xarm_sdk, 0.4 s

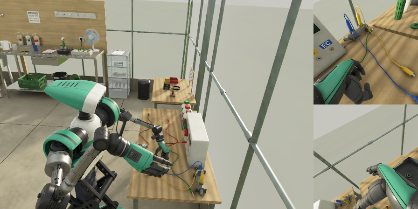R 522 -287 583, 27 78 -57, 89 -43 -17, 96, tips 15 -12 123, 21 106 124, 4 106 125, -13 107 122, -28 104 102. L 397 301 39, -24 -27 -93, -97 14 20, 14, tips 17 -27 106, 17 -67 108, 6 -43 75, -10 -40 67, -21 -39 59. Base. Camera 679 -891 1111, -24 86 -45, 96 29 5
right.set_servo_cartesian([522.0, -286.7, 582.8, -163.7, -53.9, 50.9])
right.set_gripper_position(850)
right.move_thumb(14.9, -12.0, 123.1)
right.move_index(21.1, 105.6, 124.2)
right.move_middle(3.9, 106.3, 125.3)
right.move_ring(-12.5, 106.7, 121.6)
right.move_little(-28.1, 104.4, 102.2)
left.set_servo_cartesian([397.2, 301.4, 39.0, 167.6, -17.4, -94.7])
left.set_gripper_position(120)
left.move_thumb(17.1, -26.7, 106.4)
left.move_index(17.5, -67.3, 107.5)
left.move_middle(6.4, -43.3, 74.8)
left.move_ring(-10.0, -40.0, 66.6)
left.move_little(-21.0, -38.8, 59.4)
base.move(0.0, 0.0, 0.0)

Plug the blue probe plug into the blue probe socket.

right.set_servo_cartesian([522.0, -286.8, 582.8, -163.7, -53.9, 50.9])
left.set_servo_cartesian([326.0, 241.0, 41.6, 175.3, -22.0, -134.4])
left.move_thumb(17.1, -26.9, 106.5)
left.move_index(17.5, -67.3, 107.6)
left.move_middle(6.4, -43.7, 75.0)
left.move_ring(-10.1, -40.1, 66.7)
left.move_little(-21.3, -39.6, 58.8)
base.move(-0.1, 0.0, 0.0)
